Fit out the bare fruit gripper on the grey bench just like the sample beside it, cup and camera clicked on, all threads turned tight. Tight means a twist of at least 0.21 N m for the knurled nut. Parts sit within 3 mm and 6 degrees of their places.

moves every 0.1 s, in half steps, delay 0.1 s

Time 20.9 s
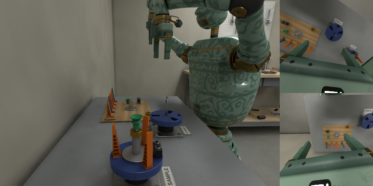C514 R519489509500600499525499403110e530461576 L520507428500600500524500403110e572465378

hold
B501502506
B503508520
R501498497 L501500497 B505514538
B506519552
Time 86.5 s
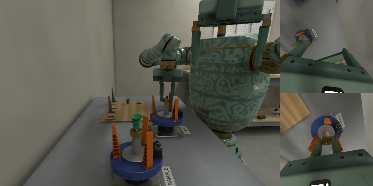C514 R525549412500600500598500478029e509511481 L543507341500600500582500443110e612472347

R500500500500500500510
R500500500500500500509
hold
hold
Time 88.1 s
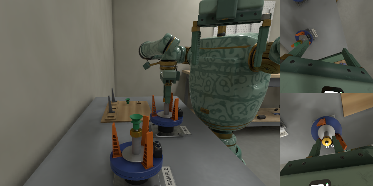C514 R525549412500600500472500596038e508498483 L543507341500600500582500443110e613472347

R501500502497386499500
R501498502500386500500
R501498502500386500500e503486498
R500498500500386500500
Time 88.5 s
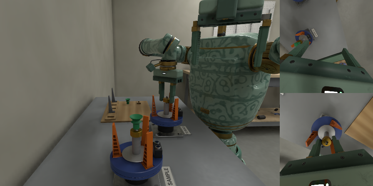C514 R525549412500600500416500554038e509494483 L543507341500600500582500443110e613472347

R500500500499386498500
R501500502499386498500
R501498502499386498500
R501498502500386500500
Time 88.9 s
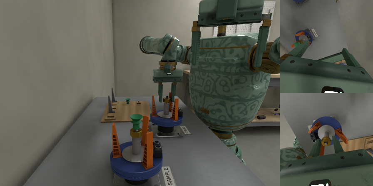C514 R525550412501600500403501474038e509490483 L543507341500600500582500443110e613472347

R502498499498386501500
R500498500500386500500
R501500502499386498500e499496503
R501500502499386498500
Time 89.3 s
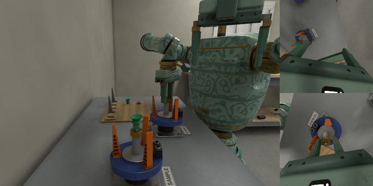C514 R525549412500600501454500411038e510488483 L543507341500600500582500443110e613472347

R501500502500386500500
R500498500500386500500
R503498501500412500500
R500498500500454500500
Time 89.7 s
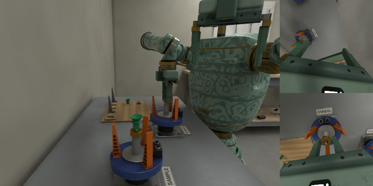C514 R525550412500600500532500405038e511486483 L543507341500600500582500443110e612472347

hold
hold
hold
R503498501500502500462
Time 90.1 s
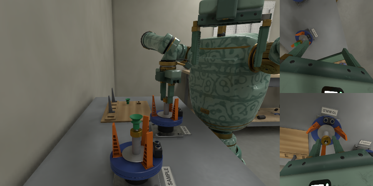C514 R525549412500600500543500410038e511486483 L543507341500600500582500443110e612472347

hold
R501500502500500500500
hold
R502500499500518500500
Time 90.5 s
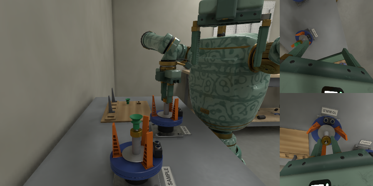C514 R525549413500600501542501409029e511486483 L543507341500600500582500443110e612472347

R502500499500550500500
R502500499500580500500
R502500499500600500500
R502500499500608500500e494518501
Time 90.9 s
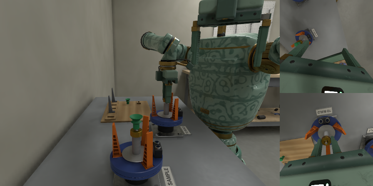C514 R525549413500600500483500401029e511487483 L543507341500600500582500443110e612472347

R502500499500612500500
R502500499501612502500
R501500497501614502500
R501500497500614500500
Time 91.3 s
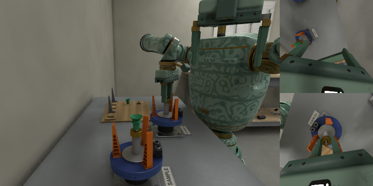C514 R525550413500600501417500444029e510490483 L543507341500600500582500443110e612472347

R501500497500614500500
R501500497500612500500
R500500496500612500500
R500500496500612500500
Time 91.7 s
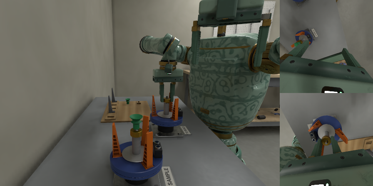C514 R525550413501600501402501521029e509492483 L543507341500600500582500443110e612472347

R500500496498614501500e496522498
R500500496499614503500
R500498496499612503500
R498498497498612501500
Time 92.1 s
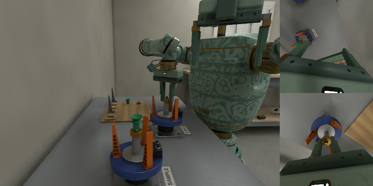C514 R525550413500600500448500585029e508496483 L543507341500600500582500443110e612472347

R498498497498612501500
R498498497500614500500e497528499
R498498497500614500500
R498498497501614502500
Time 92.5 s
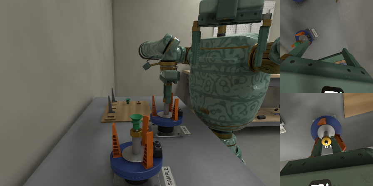C514 R525550413501600500516500599029e508501483 L543507341500600500582500443110e613472347

R498498497501614502500
R499498498501614502500
R499498498500612500500
R499498498500612500500
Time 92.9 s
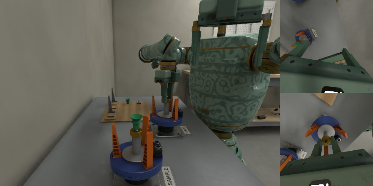C514 R525550413500600500582500557029e508505482 L543507341500600500582500443110e612472347

R499498498500614500500
R499498498500602500500
R499498498500582500500
R499498498500554500500
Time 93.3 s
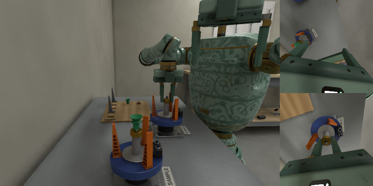C514 R525550413500600500599500489029e508509481 L543507341500600500582500443110e612472347

R499498498498526501500
hold
hold
R500498500500500500510
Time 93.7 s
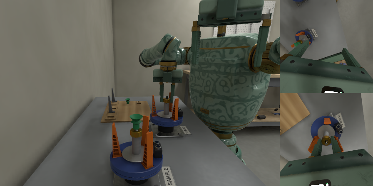C514 R525550413500600500598500478029e508510481 L543507341500600500582500443110e612472347

R500498500500500500509
R500498500500492500500
R500498500498454501500e500498500
R501498502498412501500
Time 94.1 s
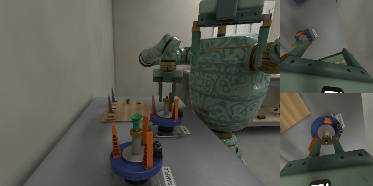C514 R525550412500600500600500491038e508509481 L543507341500600500582500443110e612472347

R501500502500390500500
R500500500500386500500
R500500500500386500500
R501498502500386500500
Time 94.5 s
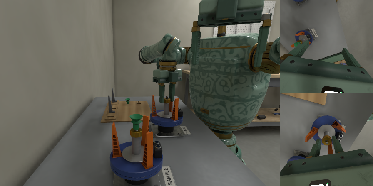C514 R525550412500600500568500573038e508504482 L543507341500600500582500443110e612472347

R501498502500386500500
R501498502499388498500
R501498502499388498500
R501498502500386500500
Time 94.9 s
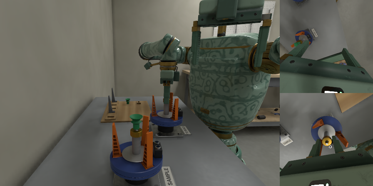C514 R525550412501600500503500600038e508499483 L543507341500600500582500443110e613472347

R501500502500386500500e501488502
R500500500500386500500
R500500500499386498500
R500498500497386499500
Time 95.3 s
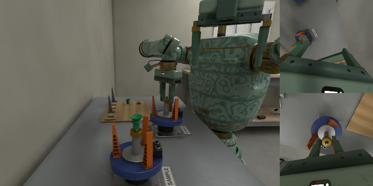C514 R525550412501600500428500570038e509496483 L543507341500600500582500443110e612472347

R501498502497386499500
R501498502500386500500
R501498502500386500500
R502498499500386500500
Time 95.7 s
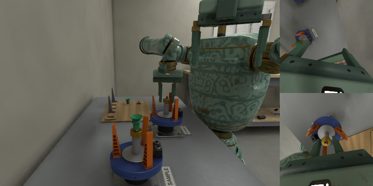C514 R525550412500600500401500484038e509491483 L543507341500600500582500443110e612472347

R501500502500386500500
R501498502499386498500
R501498502499386498500
R500498500499386498500
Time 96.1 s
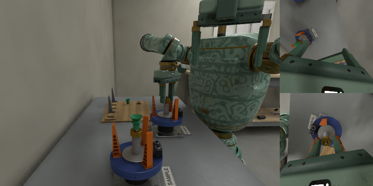C514 R525550412500600500445500417038e510488483 L543507341500600500582500443110e612472347

R500500500500386500500e502498499
R501500502500386500500
R503500501500386500500
R503498501500394500500
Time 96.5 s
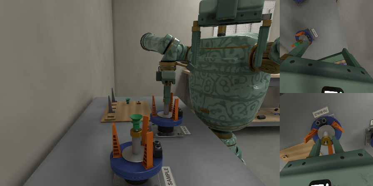C514 R525550412500600500514500401038e511487483 L543507341500600500582500443110e613472347

R500498500500432500500
R500498500499474498500
hold
hold
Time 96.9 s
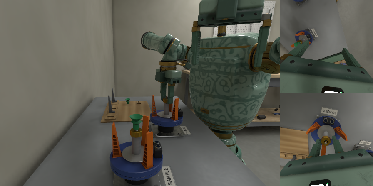C514 R525550412500600500543500410038e511486483 L543507341500600500582500443110e613472347

R501500502501500502462
hold
hold
hold
R502500499500506500500
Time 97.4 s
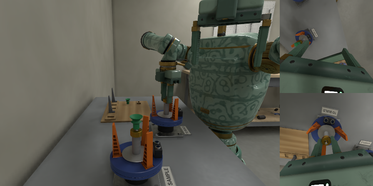C514 R525550413500600500543500410029e511486483 L543507341500600500582500443110e613472347

R502500499500534500500
R502500499500566500500
R502500499500592500500
R502500499500606500500
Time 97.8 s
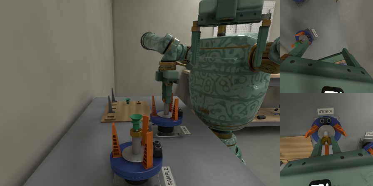C514 R525550413500600500503500400029e511487483 L543507341500600500582500443110e612472347

R502500499500612500500
R502500499501614502500
R502500499501614502500
R501500497500612500500e496516498
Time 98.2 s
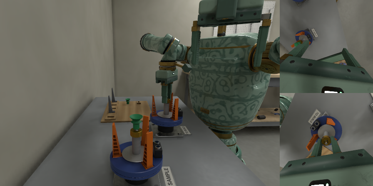C514 R525550413500600500430500428029e510489483 L543507341500600500582500443110e613472347

R502500496500612500500
R501500497500614500500
R501500497500614500500
R500500496500614500500
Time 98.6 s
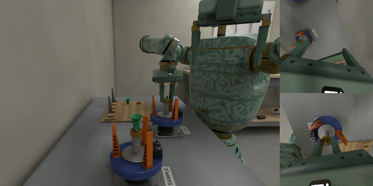C514 R525550413500600500400500501029e509491483 L543507341500600500582500443110e612472347

R500500496500614500500e496524498
R500498496500614500500
R500498496500614500500
R498498497499614503500
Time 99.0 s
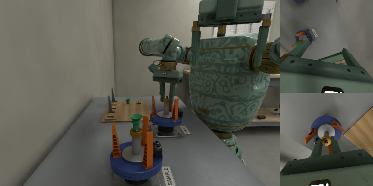C514 R525550413501600500432500573029e508496483 L543507341500600500582500443110e612472347

R498498497499614503500
R498498497501612502500
R498498497501614502500
R498498497501614502500
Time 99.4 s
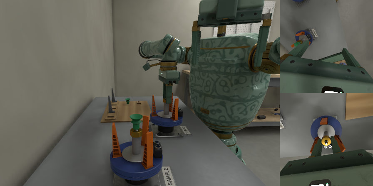C514 R525550413500600500506500600029e508499483 L543507341500600500582500443110e613472347

R498498497500614500500e499526498
R498498497500612500500
R497498499500614500500
R497498499500614500500
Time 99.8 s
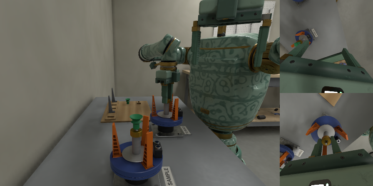C514 R525550413500600500582500557029e508504482 L543507341500600500582500443110e612472347

R497498499501614502500
R499498498500610500500
R499498498500592500500
R499498498500568500500e504522495
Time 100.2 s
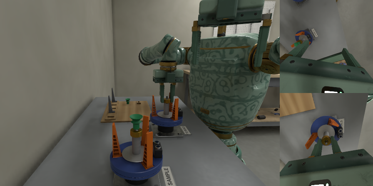C514 R525550413500600500600500495029e508508482 L543507341500600500582500443110e612472347

R500498500500538500500
hold
hold
hold
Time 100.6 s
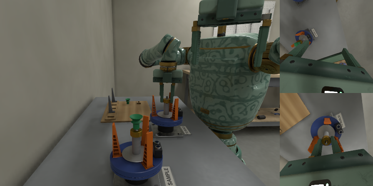C514 R525550413500600500598500478029e508510481 L543507341500600500582500443110e612472347

R500498500500500500510
hold
hold
hold
R501498502500476500500
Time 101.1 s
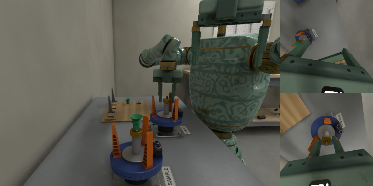C514 R525550412500600500598500478039e509510481 L543507341500600500582500443110e612472347

R501498502500432500500
R501500502500398500500
R502500499500386500500
R500498500500386500500
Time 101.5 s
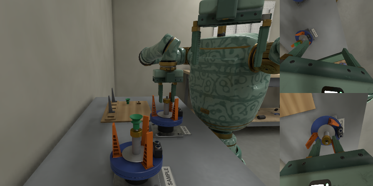C514 R525550412500600500595500530039e508506482 L543507341500600500582500443110e612472347

R501498502499386498500
R501500502499386498500
R501498502500386500500
R501498502500386500500
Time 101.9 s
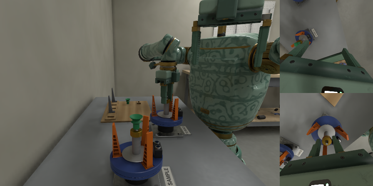C514 R525550412500600500533500594039e508500483 L543507341500600500582500443110e612472347

R501498502499386498500
R501500502499388498500e501486502
R500500500498388501500
R500498500498386501500
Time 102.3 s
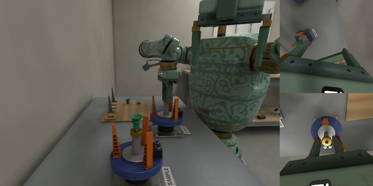C514 R525550412500600500453500588039e508496483 L543507341500600500582500443110e613472347

R501498502500386500500
R501500502499386498500
R500498500499386498500
R501498502500386500500
